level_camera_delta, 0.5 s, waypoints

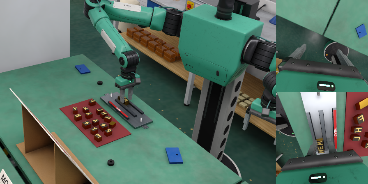R 35 998 1570, 1 100 0, -78 0 -63, 35. L 522 821 1126, 0 100 0, -78 0 62, 110. Base. Camera 1055, 5 52 85, 100 -9 0

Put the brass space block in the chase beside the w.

R464500386500474500500 L499501499500500500500 B500500500
